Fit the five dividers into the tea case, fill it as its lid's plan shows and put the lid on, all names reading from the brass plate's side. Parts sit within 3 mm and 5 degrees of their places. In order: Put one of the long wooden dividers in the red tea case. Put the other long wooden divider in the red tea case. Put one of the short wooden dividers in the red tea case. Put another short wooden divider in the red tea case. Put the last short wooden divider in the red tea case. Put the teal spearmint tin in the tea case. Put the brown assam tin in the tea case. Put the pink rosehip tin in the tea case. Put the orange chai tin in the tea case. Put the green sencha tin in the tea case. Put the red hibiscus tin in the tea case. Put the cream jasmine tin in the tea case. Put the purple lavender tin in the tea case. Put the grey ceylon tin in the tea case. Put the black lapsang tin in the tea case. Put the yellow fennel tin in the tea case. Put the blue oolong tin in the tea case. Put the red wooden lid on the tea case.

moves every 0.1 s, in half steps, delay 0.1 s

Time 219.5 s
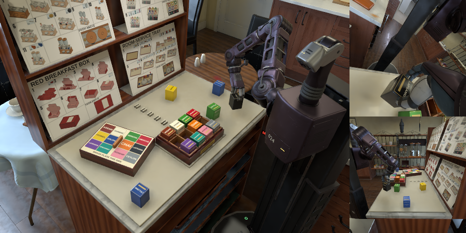C540 R581705548500600501522501403047t513509604i520568605m506568605r492534548l482534544e611616542

R398478435500536500500
R395496432500550500500e487516513
R396500433499560501500e511538520
R406500438500568503500e519544520
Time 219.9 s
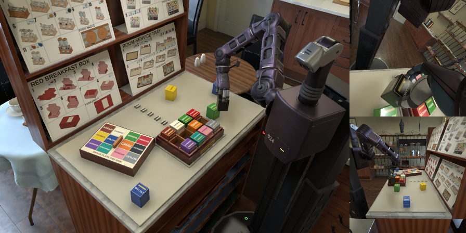C540 R560703535502600502490502401047t513509604i520568605m506568605r492534548l482534544e607617544

R415500443500570503500e515538516
R426502449500566503500e510530513
R437504458500560503500e501522510
R452506468499548504500e496514507
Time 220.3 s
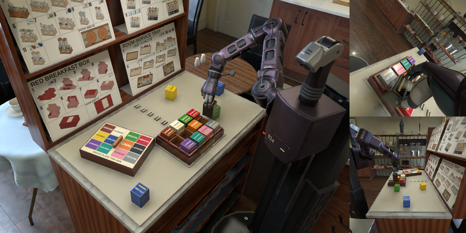C540 R544703525502600502446502416047t513509604i520568605m506568605r492534548l482534544e609622546

R469506480499532504500e490504504
R483504488499516501500e491500503
hold
hold
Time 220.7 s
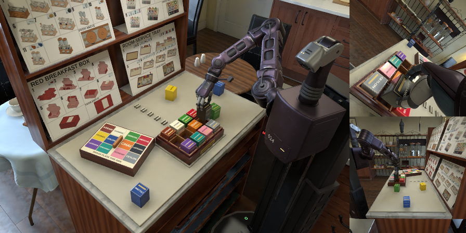C540 R540704523501600500434501425047t513509604i520568605m506568605r492534548l482534544e607622546

R500498497
R500500497
R497506500494500500500
R496514501489500500500
R494522503484500498500
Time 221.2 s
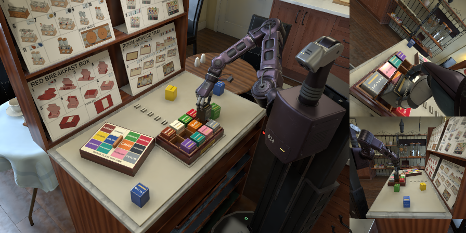C540 R540705523501600498434499425047t513509604i520568605m506568605r492534548l482534544e607625548

R494526506483500497500
R496526504489500497500
R499522504
R500518506
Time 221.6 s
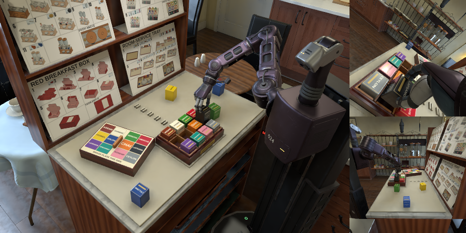C540 R539711524502599488434493425047t513509604i520568605m506568605r492534548l482534544e606633551

R500518508503500500500
R500518497510500502500
R502520484515500505500
R503526480518500505500
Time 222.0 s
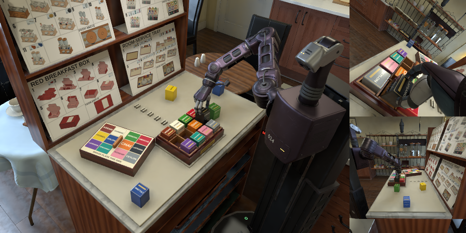C540 R540715525502600492434495425047t513509604i520568605m506568605r492534548l482534544e605632551

R502530482517500503500
R502524487511500503500
R500514494
R500506497
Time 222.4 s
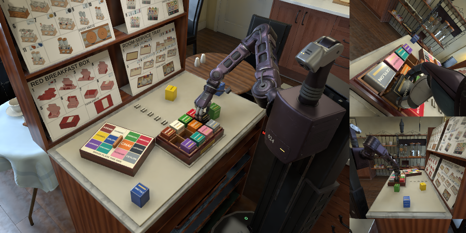C540 R540720522499600502434501425047t513509604i520568605m506568605r492534548l482534544e600631551

R500504497
R500504497
hold
hold
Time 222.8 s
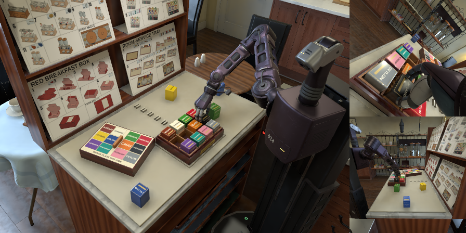C540 R540721523499600502434501425047t513509604i520568605m506568605r492534548l482534544e600631551

hold
R500498497t500511499i499495500m500494499
R500496497t499500500i500499500m500499500
Rt500498500i500502500m500502500
R499496499t500496500i500504500m500504500
R496484501500506500500i500504500
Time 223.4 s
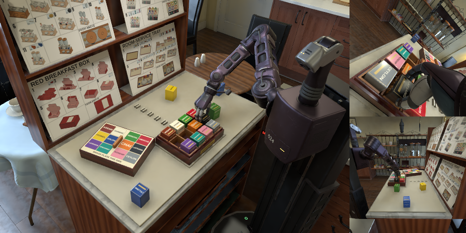C540 R540721523499600502434501425051t513506604i520570605m506570605r492534548l482534544e600631551

R491472508500514500500t500496500i500504500m500504500r500500501l500500501
R484470524500532500500t500493500i500508500m500508500r500499503l501498502
R475476538500550500500t500495500l500499504
R471486548500562500500i500504500r500500505
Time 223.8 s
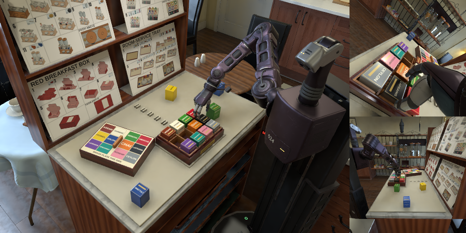C540 R538716527499600502422501437064t513500604i520578605m506577605r492534550l482533545e601625549

R467494552500568500500l500500502
R465498553500570500500l500500501
R465500553500570500500r500500502l500500501e424454479
R467500552500568500500l500500501e409454472
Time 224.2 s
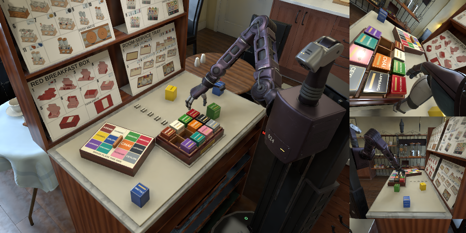C540 R531715538501600501402501481068t513499604i520580605m506580605r492534554l482533548e590616545

R467500552501568501500l500500501e395460463
R467500552501570501500l501500501e389468457
R467500552501570501500e386478451
R468500553500570500500e386488446
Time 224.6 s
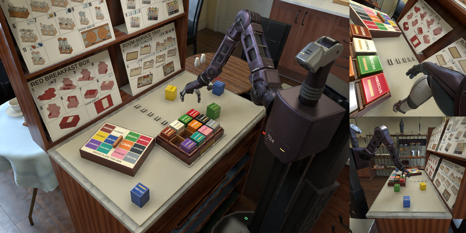C540 R524715549501600501405501530068t513499604i520580605m506580605r492534555l482533549e568609536

R468500553500568500500l500500501e388500439
R468498553503568500500e378510423
R468498553503568500500e374526410
R467500552501568501500e386542413
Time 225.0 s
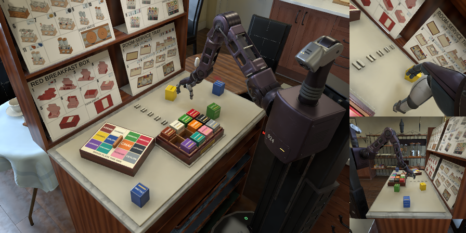C540 R517715561501600500431501572068t513499604i520580605m506580605r492534555l482533550e544610520

R467500552501570501500e409552429
R469498552501570501500
R469498555501570501500
R469498555501568501500
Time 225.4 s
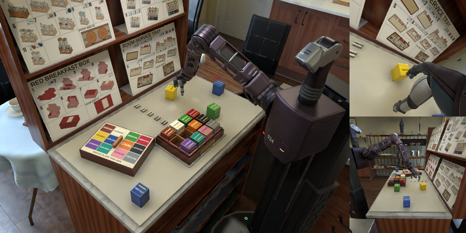C540 R510715572501600500475501597068t513499604i520580605m506580605r492534555l482533550e529621509

R471500553500568500500
R471502550500566500500e496556540
R475506546503560500500e506560552
R482508536503546500500e512556550
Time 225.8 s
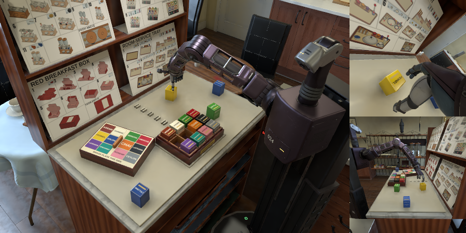C540 R503716584501600499522501597068t513499604i520580605m506580605r492534555l482533550e527632516

R490510524503530500500e511548537
R496506510501514501500
hold
hold
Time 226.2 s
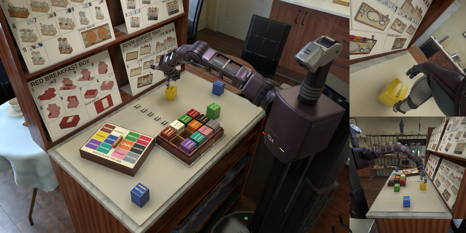C540 R501718588500600500541500591068t513499604i520580605m506580605r492534555l482533550e529638521

R503498497500500500500
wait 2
R500498497
hold
R501506499
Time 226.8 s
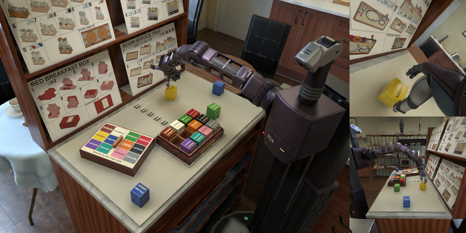C540 R501718588500600500541500591068t513499604i520580605m506580605r492534555l482533550e529638521

R503520500501498501500
R504532501e507524519
R503540500e511530523
R503538500t500512500i500488500m500488500e511532523
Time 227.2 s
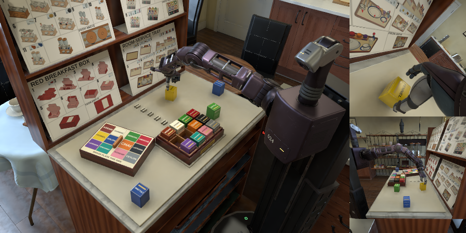C540 R501723589500600500540500592068t513499604i520580605m506580605r492534555l482533550e530642523

R503530497e512524521
R501518496t500511500i500489500m500489500
Rt500504500i499500500m499499500
Rt501512499i499496500m499496499r500500498l500500498
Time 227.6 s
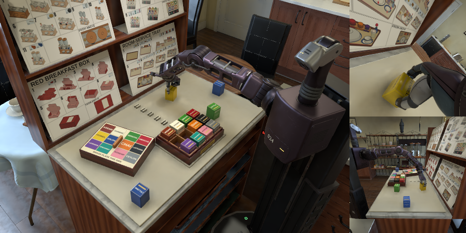C540 R501728589500600501540499592049t513508605i520569605m506569606r492534555l482533550e531646526

Rt501520497i499492499m499492498
Rt501520497i499491499m500491498r500500497l501500498
Rt501522497i499488499m500488498l501500498
Rr500500498
